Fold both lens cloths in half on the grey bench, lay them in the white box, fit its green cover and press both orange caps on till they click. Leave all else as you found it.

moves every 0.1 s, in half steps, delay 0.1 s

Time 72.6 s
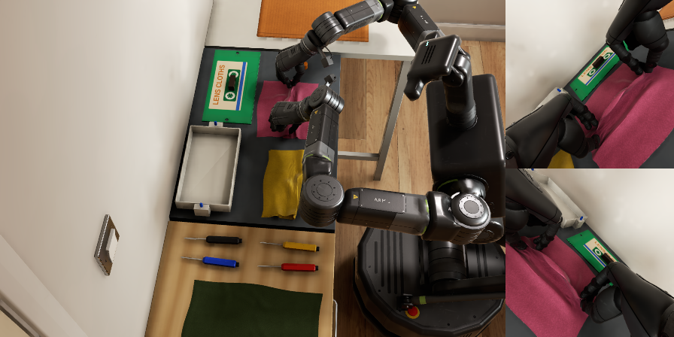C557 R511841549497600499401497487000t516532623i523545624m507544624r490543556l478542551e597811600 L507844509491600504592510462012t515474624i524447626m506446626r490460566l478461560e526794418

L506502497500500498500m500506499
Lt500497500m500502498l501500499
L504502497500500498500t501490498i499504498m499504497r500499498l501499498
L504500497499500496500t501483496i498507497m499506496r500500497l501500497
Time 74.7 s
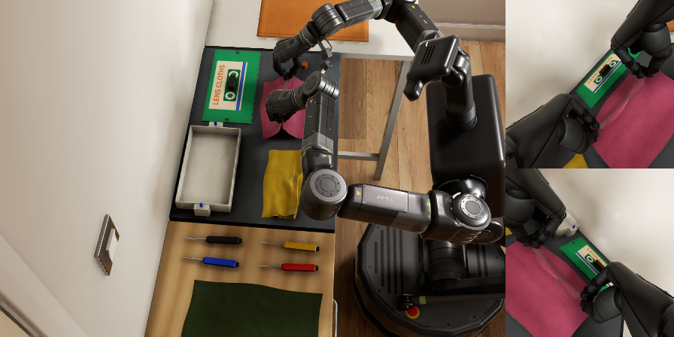C557 R508831549492600499401492488000t516532623i523545624m507544624r490543556l478542551e595810600 L503831510493600503592508462000t516466623i524454624m505456623r490457556l478458551e527788419

R452432506499500508500e459484486 L448434505503500508500e507470507
R446436505499500508500 L444436505503500508500
R448452505499500508500 L448452505503500508500
R460478505499500508500 L458478501503500508500
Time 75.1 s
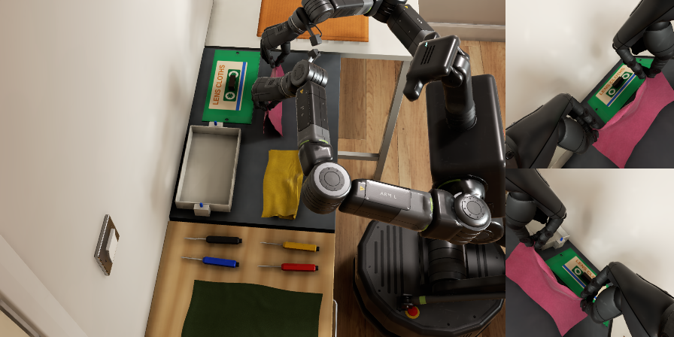C557 R499820551488599498402487487000t516532623i523545624m507544624r490543556l478542551e587807597 L494820511489599505592512462000t516466623i524454624m505456623r490457556l478458551e529783420

R484512501498500511500 L482512501504500510500
R510538498498500514500 L510540496506500513500
R536548496500500512500 L537550494506500511500
R551544492500500510500 L551544490504500510500e495516485
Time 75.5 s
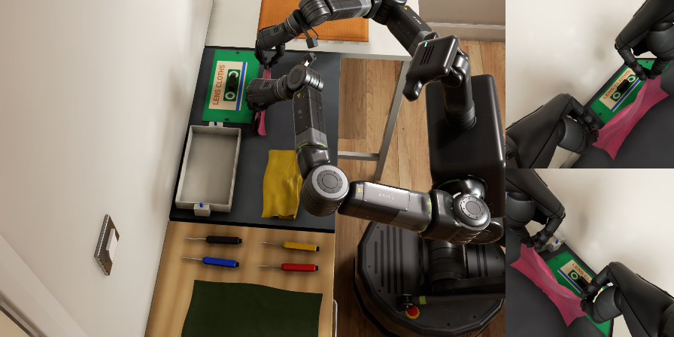C557 R495823551480598497403479487000t516532623i523545624m507544624r490543556l478542551e587809597 L490823512481598508590520462000t516466623i524454624m505456623r490457556l478458551e528785420

R559538490499500506500 L559538490501500506500e498506490
R559536490 L559538490501500504500
R557538491 L559540490
R555540491500500500500 L555540491
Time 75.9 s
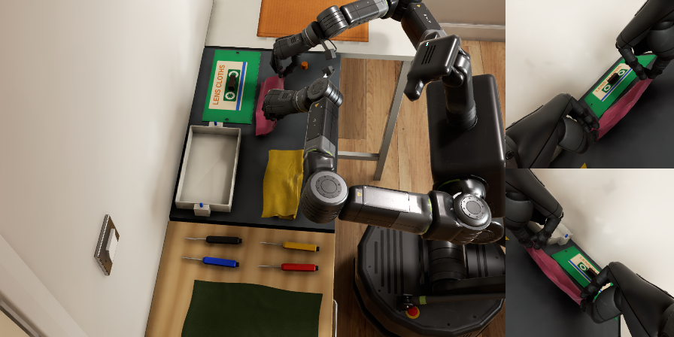C557 R506831550476597497404476487000t516532623i523545624m507544624r490543556l478542551e600810601 L501831510477597509589524463000t516466623i524454624m505456623r490457556l478458551e527787417

R553542491 L551542492
R547542492t500515496 L547542492t501486496
R537534494t500510498i499500500m499501499r500499502l500499501 L537532494t500491497i498500499m501498499r500501502l500501501
R528522495t499501500i501512502m500513501r500498507l501497503 L527522493t499501500i500489502m502485502r500501503l501502505
